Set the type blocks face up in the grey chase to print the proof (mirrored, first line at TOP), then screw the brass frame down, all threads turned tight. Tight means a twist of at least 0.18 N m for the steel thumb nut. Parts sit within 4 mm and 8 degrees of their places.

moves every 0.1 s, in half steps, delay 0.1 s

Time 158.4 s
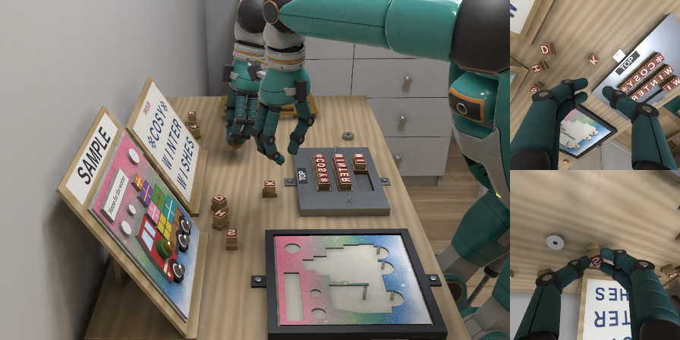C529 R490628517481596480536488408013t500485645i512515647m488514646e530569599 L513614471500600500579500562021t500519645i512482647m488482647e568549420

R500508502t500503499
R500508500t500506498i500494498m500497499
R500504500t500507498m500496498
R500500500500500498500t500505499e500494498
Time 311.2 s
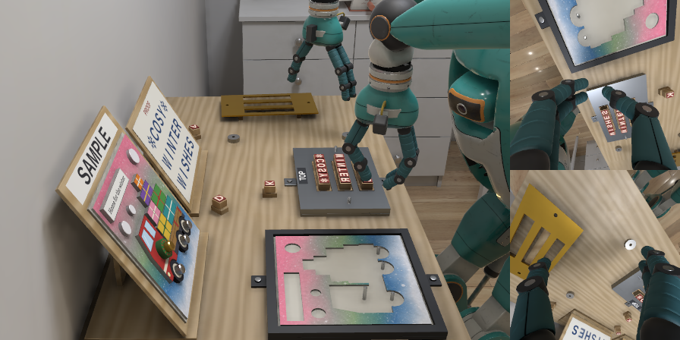C529 R532615552500600500570500428126t500425646i512574646m488574647e546555626 L548614448500600500407500536020t500519645i512482646m488482647e602540397

R452504541500540502500
R452502539500540500500
R452504541500540500500
R452504541500540500500
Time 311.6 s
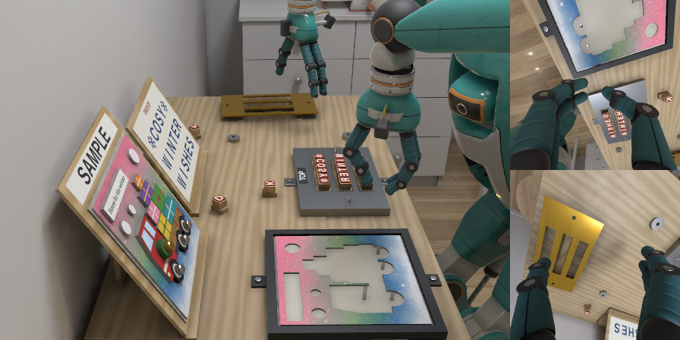C529 R520615561500600500542500409126t500425646i512574646m488574647e549556630 L548613446500600500407500536020t500519645i512482647m488482647e603540397

R452504541500540500500
R459510533500534500500
R470518525500526502500
R473524523500522502500
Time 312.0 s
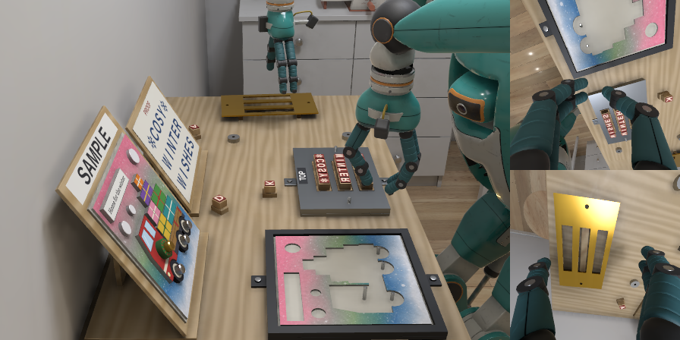C529 R512617568500600500519500402126t500425646i512574646m488574647e551557633 L548613446500600500407500536020t500519645i512482647m488482647e603540397

R475522520500520500500
R484520513500514500500
R493516505
R498514500
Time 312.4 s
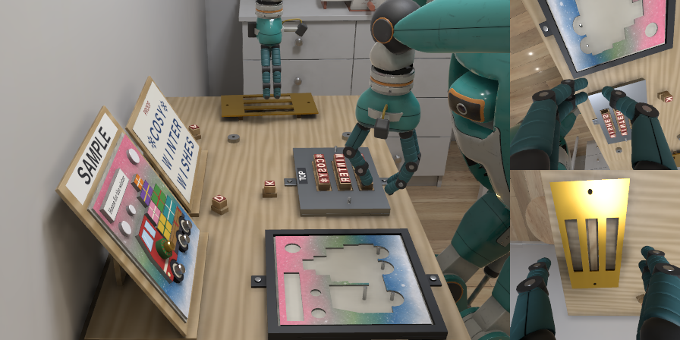C529 R508622572500600500506500400126t500425646i512574646m488574647e551559633 L548613446500600500407500536020t500519645i512482647m488482647e603540397

R500514500500500500500
R500510500
R500504500
hold
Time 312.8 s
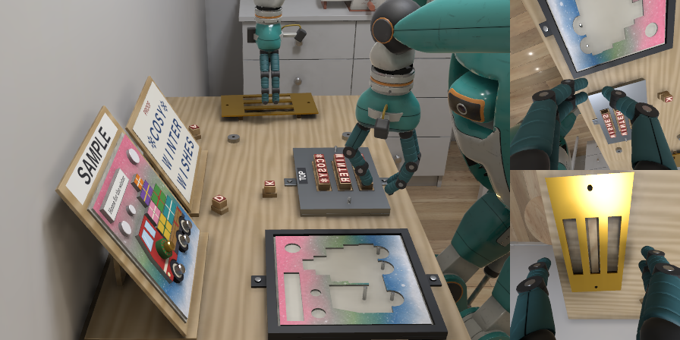C529 R508624572500600500506500400126t500425646i512574646m488574647e551560633 L548613446500600500407500536020t500519645i512482647m488482647e603540397

R500500500
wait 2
R500514502
R503530504
R503540504502500500500
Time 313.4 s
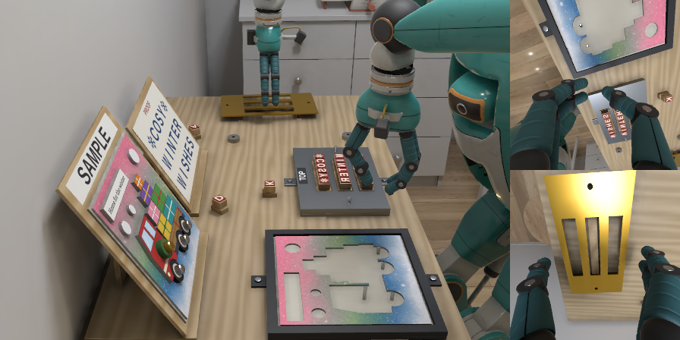C529 R508628573500600500506500400126t500425646i512574646m488574647e551561633 L548613446500600500407500536020t500519645i512482647m488482647e603540397

R500540502
R500532500
R500522500
R500510500e498498498
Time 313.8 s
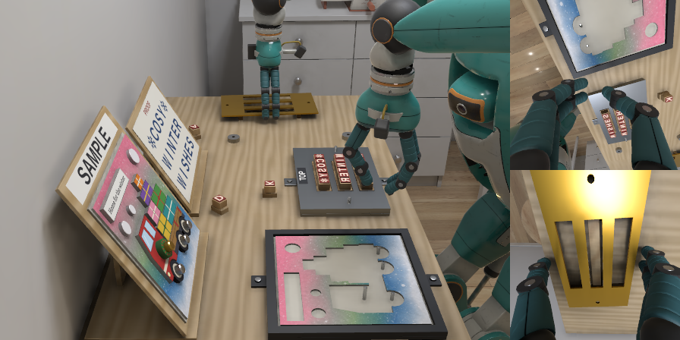C529 R508635573500600501506501400126t500425646i512574646m488574647e550563633 L548613446500600500407500536020t500519645i512482647m488482647e603540397

Re500496498
R500500500
R500502500500500498500
hold
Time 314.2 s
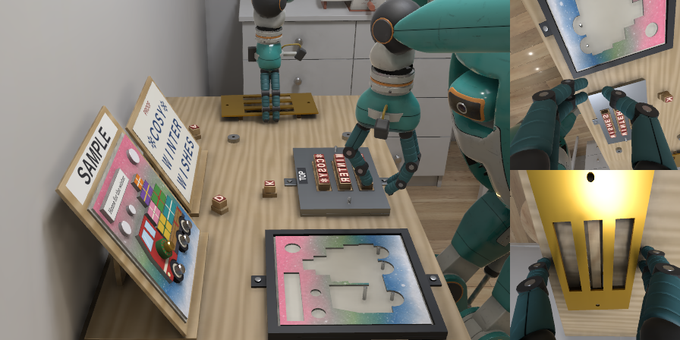C529 R508635573501600501506501400126t500425646i512574646m488574647e550563633 L548614446500600500407500536020t500519645i512482647m488482647e602539397

hold
hold
Rt500509500i500491500m500491500
Rt500510501i500496501m500496501
Rt500509503i500493502m500494502
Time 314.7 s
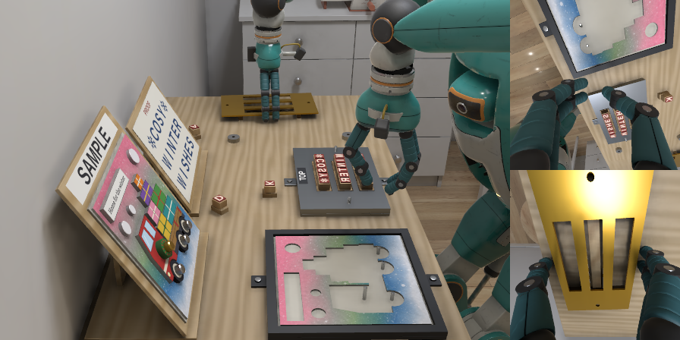C529 R508635573501600501506500400119t500433646i512569647m488569647e549563633 L548613446500600500407500536020t500519645i512482647m488482647e602539397

Rt500502499i500496499m500497499
Rt500496499i500497499m500498499
Rt500499500i500501500m500502500
Rt500511503i500494503m500496502
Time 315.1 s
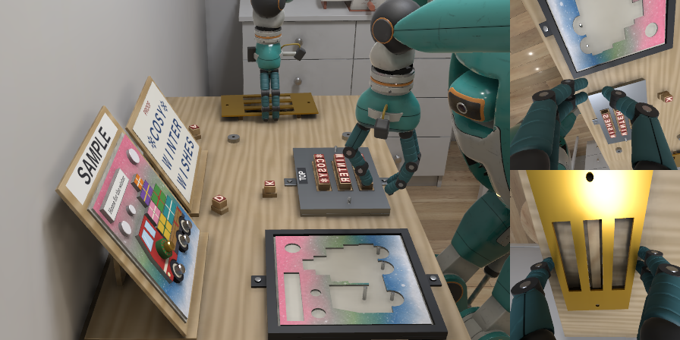C529 R508635573501600501506501400120t500431646i512568647m488569647e549563633 L548613446500600500407500536020t500519645i512482647m488482647e603539397

Rt500523503i500483503m500484503
R500490500t500526502i500480503m500480503
R500474500i500480503
R501458496i500481503m500483503
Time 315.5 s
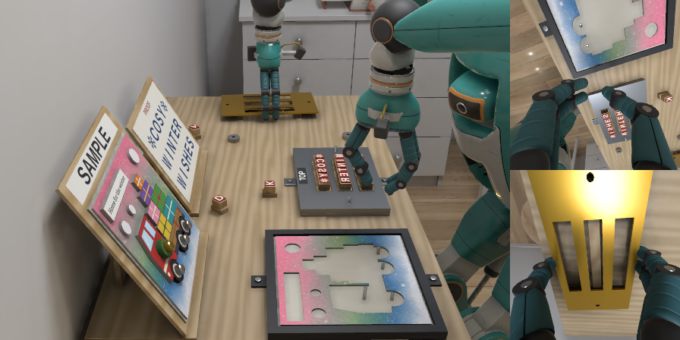C529 R508633573501600500506500400114t500435647i512566647m488566648e550562633 L548614446500600500407500536020t500519645i512482647m488482647e602539397

R505448491500496502500
R510448474500486500500
R518458450500474500500
R526476429500464500500e471490462
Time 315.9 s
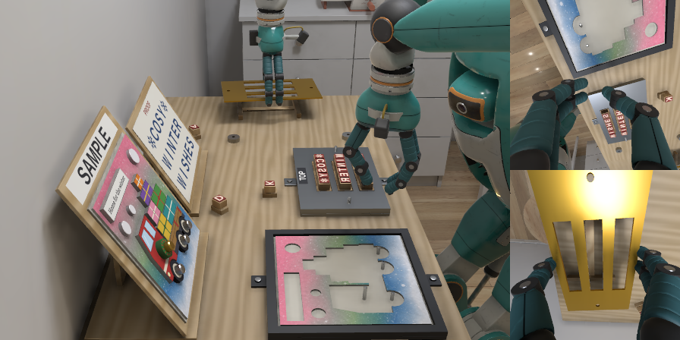C529 R511622565500600500520500402114t500434647i512566647m488566648e548560631 L548613447500600500407500536020t500519645i512482647m488482647e603539397

R530488416500458500500e463492451
R534496411500456500500e460500446
R534498413500456500500e462504444
R534498411500454500500e461504436
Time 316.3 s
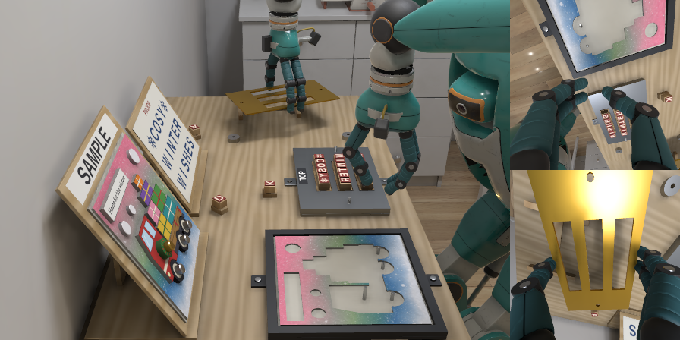C529 R517622548500600501548501412114t500434647i512566647m488566648e540559619 L548614446500600500407500536020t500519645i512482647m488482647e602540397

R532496411498456500500e464502429
R534498411498456500500e467502428
R534496411498454500500e471500426
R532496413500454502500
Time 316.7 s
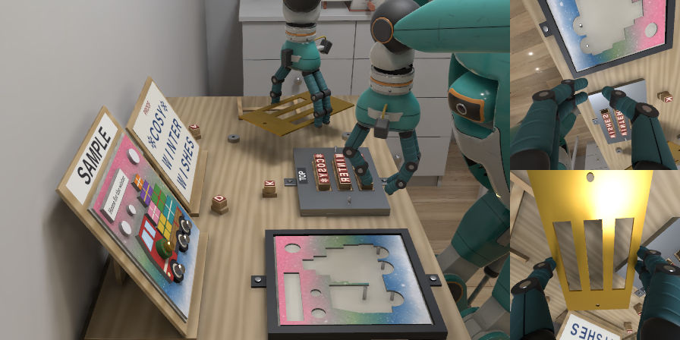C529 R525622527500600500578500437114t500434647i512566647m488566648e533560603 L548614447500600500407500536020t500519645i512482647m488482647e603539397

R532500413500456500500
R532496411500456500500
R534498411500456500500
R534496411500456502500e495498410
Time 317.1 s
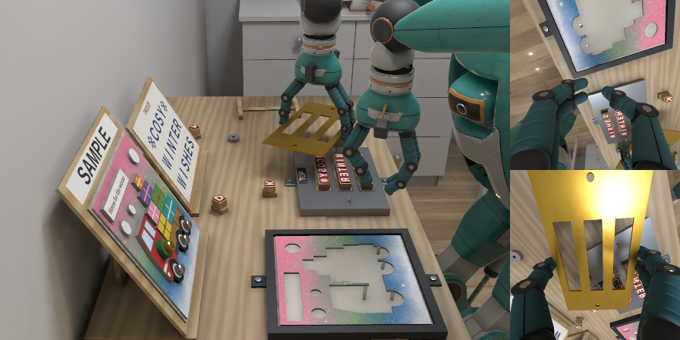C529 R532622507499600501594501466114t500434647i512566647m488566648e529561584 L548613446500600500407500536020t500519645i512482647m488482647e603540397

R534496413500456502500e500498415
R533502417498458500500e504504416
R528512426500462500500e506510428
R519514446500472500500e507510446
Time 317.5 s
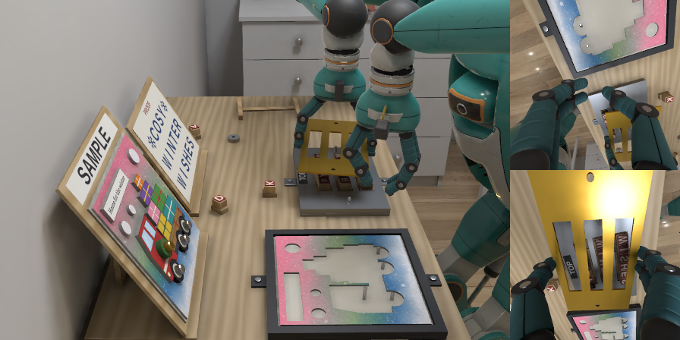C529 R538623492499600501600501493114t500434647i512566647m488566648e529562565 L548613446500600500407500536020t500519645i512482647m488482647e603540397

R511522472500484500500e503514471
R503518491e500510490
hold
R502498500498500500500
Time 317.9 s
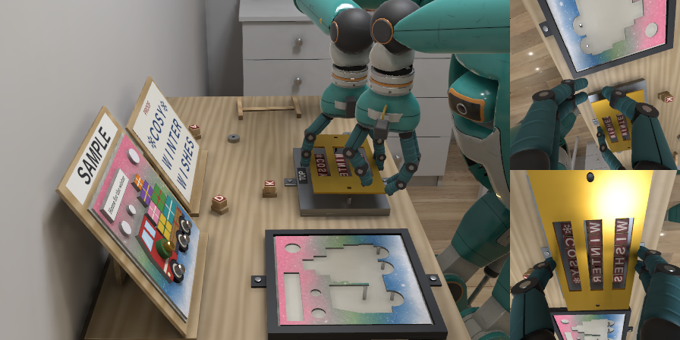C529 R539627488499600501600501500114t500434647i512566647m488566648e530565561 L548614446500600500407500536020t500519645i512482647m488482647e602540397

hold
hold
hold
hold
hold
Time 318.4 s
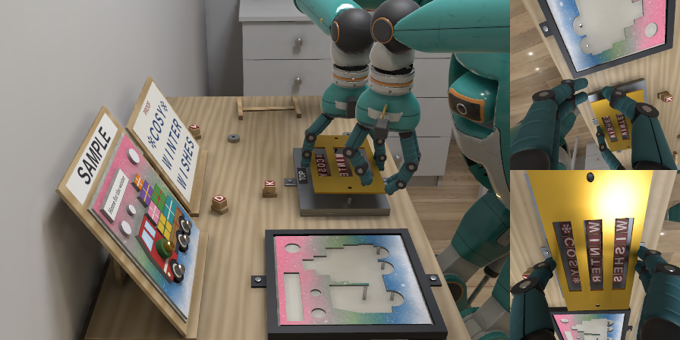C529 R540627488498600500600502500114t500434647i512566647m488566648e530565562 L548614446500600500407500536020t500519645i512482647m488482647e603540397

R500506500502500500500
R498516500502500498500
R500516500502500498500
R500508500
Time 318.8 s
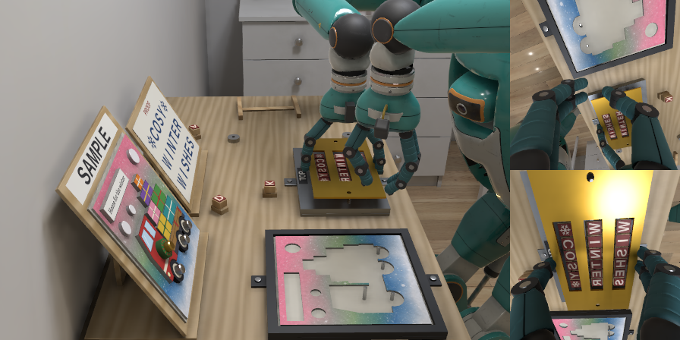C529 R540630488500600501600500500114t500434647i512566647m488566648e529566561 L548614446500600500407500536020t500519645i512482647m488482647e603540397

R500506500
R500506500
hold
hold
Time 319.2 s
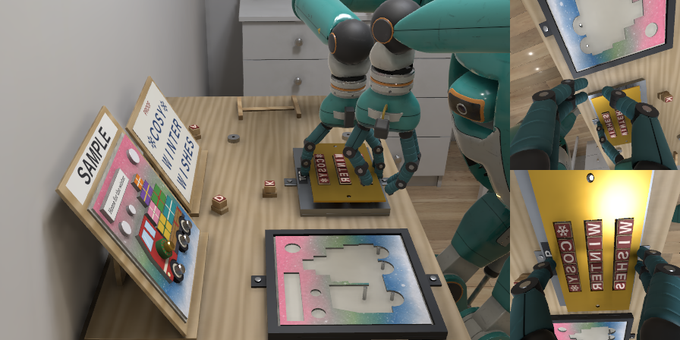C529 R540631488500600501600500500114t500435647i512566647m488566648e529567561 L548614446500600500407500536020t500519645i512482647m488482647e603540397

R500498502
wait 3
R500492500
R500486500
R500482500
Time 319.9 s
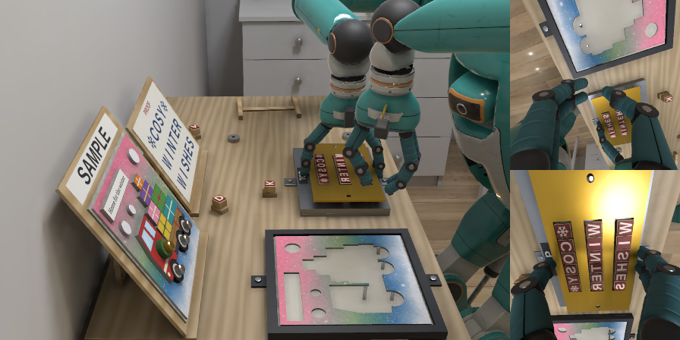C529 R540630488500600502600500500114t500434647i512566647m488566648e529567561 L548614446500600500407500536020t500519645i512482647m488482647e603540397

R500484500
hold
hold
hold
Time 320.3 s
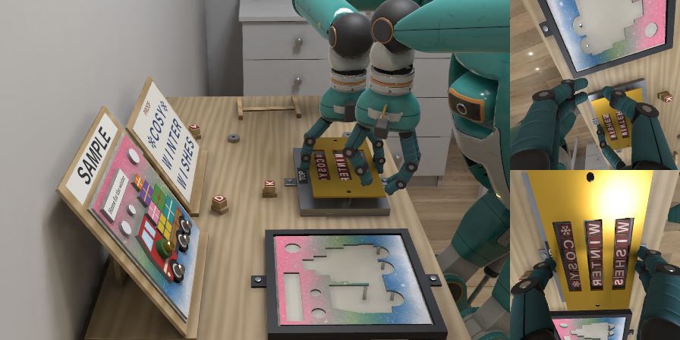C529 R539629488500600502600500500114t500434647i512566647m488566648e529566561 L548614446500600500407500536020t500519645i512482647m488482647e603540397

hold
R502496500
Ri500482503m500484503
hold
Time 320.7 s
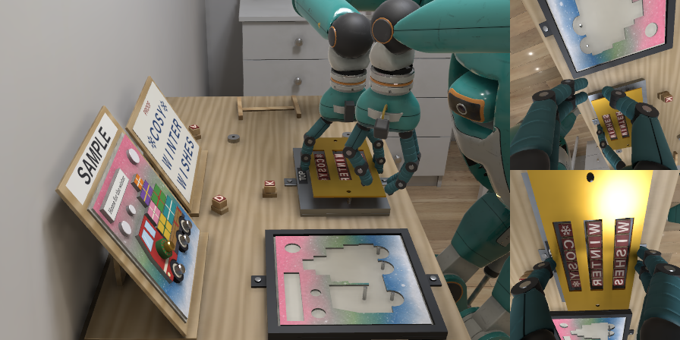C529 R540629488500600502600500500114t500434647i512566647m488566648e529566561 L548614446500600500407500536020t500519645i512482647m488482647e603540397

hold
R500502498
R502506498498500500500
R502508500
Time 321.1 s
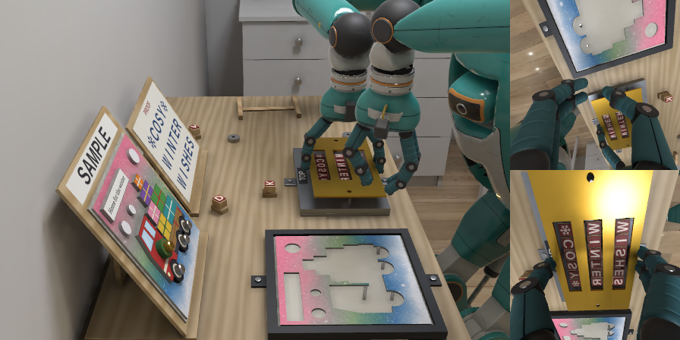C529 R540629488500600501600500500114t500435647i512566647m488566648e529567561 L548614446500600500407500536020t500519645i512482647m488482647e603540397

R500506500
R500506500
R500504500
hold
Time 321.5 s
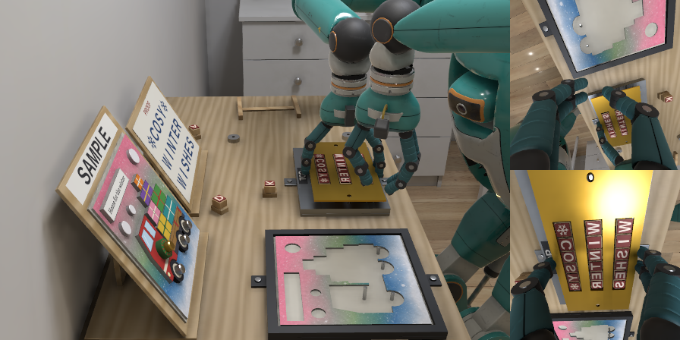C529 R540631488500600501600500500114t500435647i512566647m488566648e529568561 L548614446500600500407500536020t500519645i512482647m488482647e603540397

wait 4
R500500500t500512502i500491502m500492502
Rt500499500i500500501m500500501
R502500500t500498500i500501500m500501500
Rt500497500i500502500m500502500
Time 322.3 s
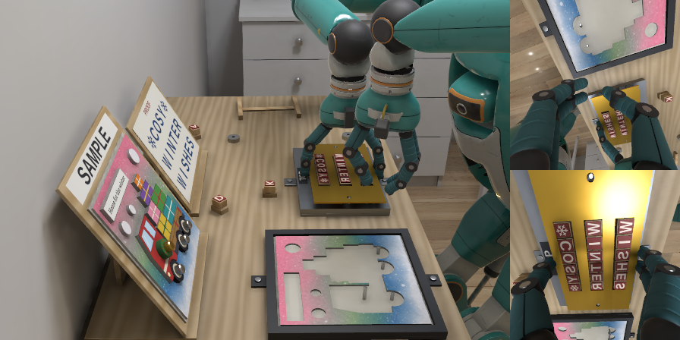C529 R540631488500600501600500500117t500433646i512567648m488567648e529568561 L548613446500600500407500536020t500519645i512482647m488482647e603540397

Rt500496500i500504500m500504500
Rt500493500i500506500m500505500
Rm500505499
Rt500496499i500503499
R500492500
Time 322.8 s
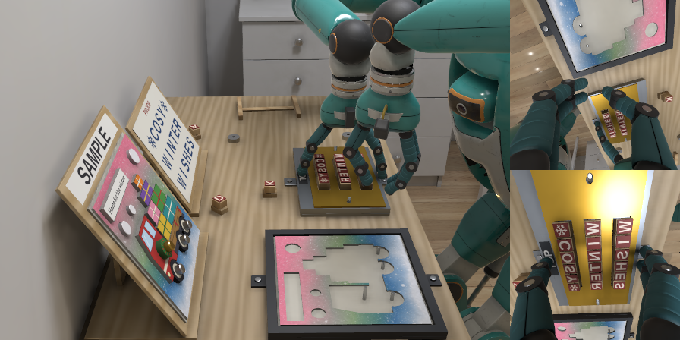C529 R540632488500600501600500500126t500426646i512573647m488573647e529568561 L548614446500600500407500536020t500519645i512482647m488482647e603540397

R500476500
R500468500
R500472500
R498482502
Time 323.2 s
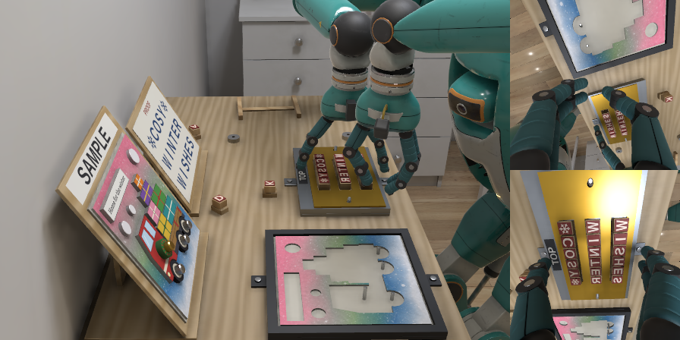C529 R540626488499600501600501500126t500425646i512574646m488574647e530565561 L548613446500600500407500536020t500519645i512482647m488482647e603540397

hold
R500498500
hold
hold
hold
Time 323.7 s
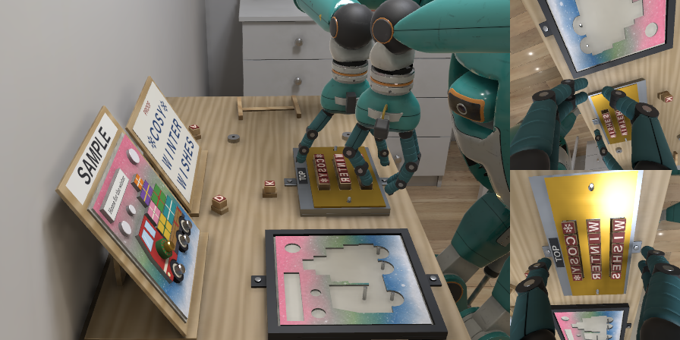C529 R540625488499600501600501500126t500425646i512574646m488574647e530564561 L548614446500600500407500536020t500519645i512482647m488482647e603540397

R501482504t500508500i500491500m500492500e502482502 Lt500507501i500494500m500494500
R498464513t500512500i500488500m500488500 L500500502
R493458542t500511500i500488500 L501500518500508500500t500506500
R490464575t500509499i500489499m500490499 L501502540500518500500
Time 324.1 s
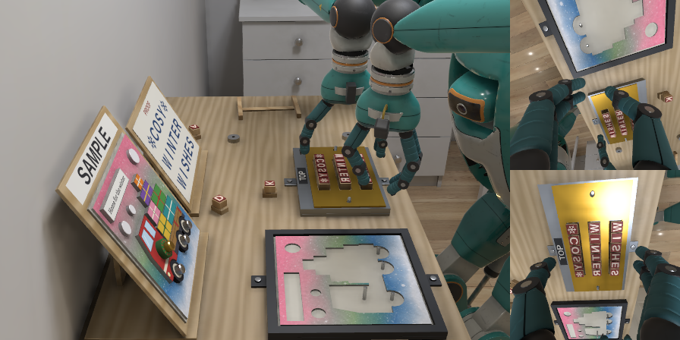C529 R539618494499600500600501500108t500437646i512561647m488562647e529560566 L548614449500600500408500540032t500525646i512476647m488477647e602539397

R485476602t500507500i500489500m500490500 L500502569500528500500
R483488616t500506500i500488500m500490500e502490617 L502502593500538500500
R484496622t500506500i500487500m500489500e511492624 L502504609500546500500e429476561
R485496624t500507500i500488500m500489500e522500626 L502504619500552500500
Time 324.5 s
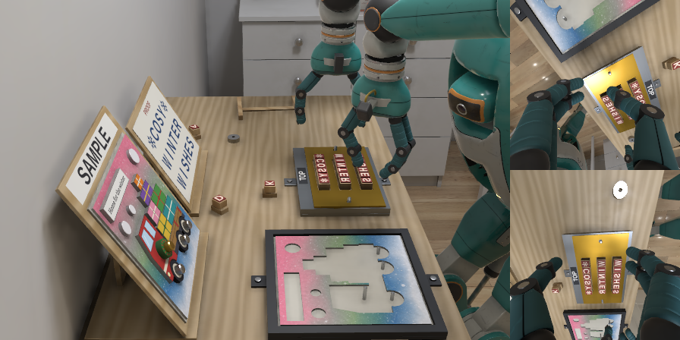C529 R536615519499600500600501500086t500445646i512547647m488549647e530558590 L548614470500600500424500565033t500526645i512476647m488476647e589536407

R485494624t500507500i500488500m500489500e534496626 L501502626500554500500
R484496622t500508500i500488500m500489500 L503504623500552500500
R484496620t500509500i500488500m500489500 L502504621502552500500
R484496620t500509500i500488500m500488500 L503504623502554500500
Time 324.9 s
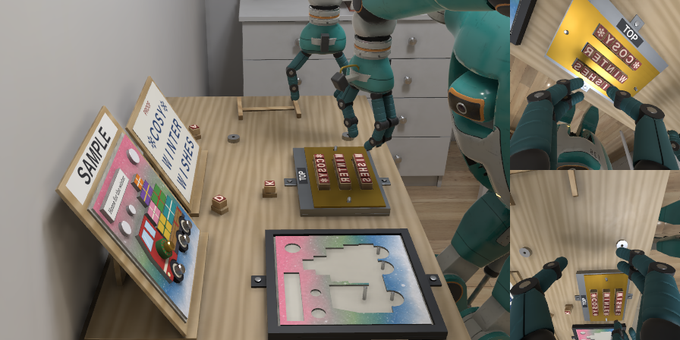C529 R533614543500600500600500500066t500453646i512535647m488538647e539558617 L549615494500600500452500588033t500526645i512476647m488476647e573534426

R487496604t500509500i500488500m500488500 L502504621500552500500e446504602
R489496587t500510500i500495500m500488500 L503504623500552500500e453506607
R492496560t500512500i500495500m500494500 L502504621502552502500e462514608
R494498536500500500500t500512500m500495500 L501510613502550502500e469522601
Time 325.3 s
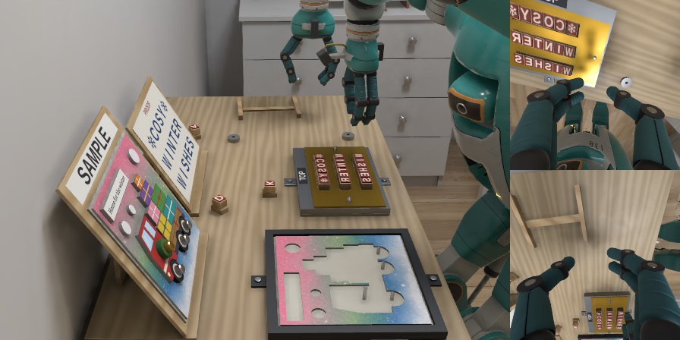C529 R530613562500600500600500500043t500465646i512525647m488525647e552557633 L549616521500600499490501599033t500526645i512476647m488476647e562535450

R497500517i500499500m500499500 L501530587502538500500e475528581
R499498504t500507498i500493498m500492498 L500546559502524500500e480534558
Rt500504500i500499500m500499500 L500546526500512502500
Rt500507498i500496499m500495498 L501532506
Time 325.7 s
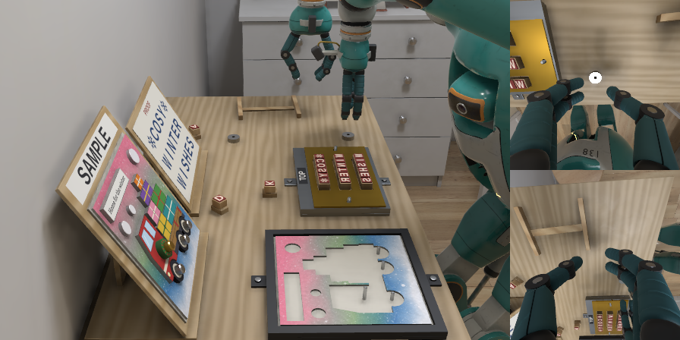C529 R530613564500600500600500500029t500475645i512520646m488520646e553557635 L549624534500600499511501599033t500526645i512476647m488476647e557542463

Rt500514496i500491498m500491497 L500516498
Rt500501500i500502500m500502500
Ri500504501
hold
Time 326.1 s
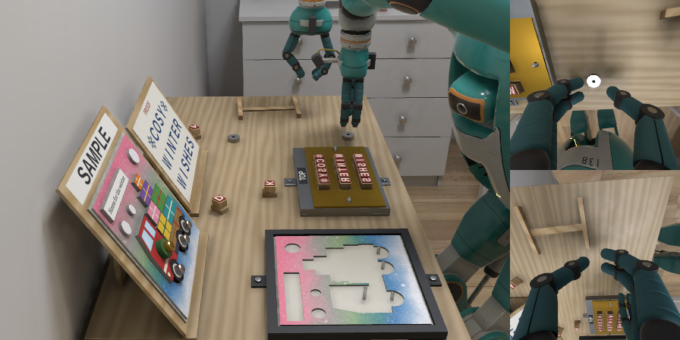C529 R530613564500600500600500500023t500480644i512519646m488520646e553557635 L549626534500600500511500599033t500526645i512476647m488476647e557543464

Rm500503501
Rt500498501
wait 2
L500516500
L500532500
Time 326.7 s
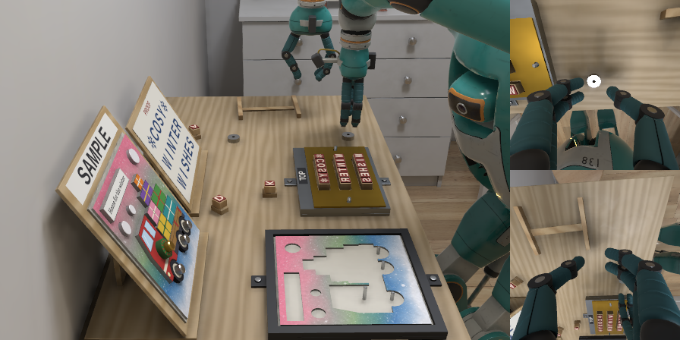C529 R530613564500600500600500500029t500476646i512522646m488522647e553557635 L549627534499600500511500599033t500526645i512476647m488476647e557543464

L500538500
L500536500
L500528498
L500518498
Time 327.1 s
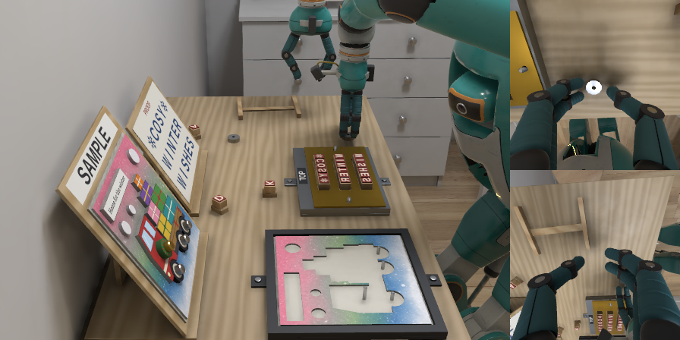C529 R530613564500600500600500500029t500476646i512522646m488523647e553557635 L549634534500600500511500599033t500526645i512476647m488476647e555548465

L500508500
Lm500499500
hold
Li500499500m500499500
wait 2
Lt500495500i500505500m500504500
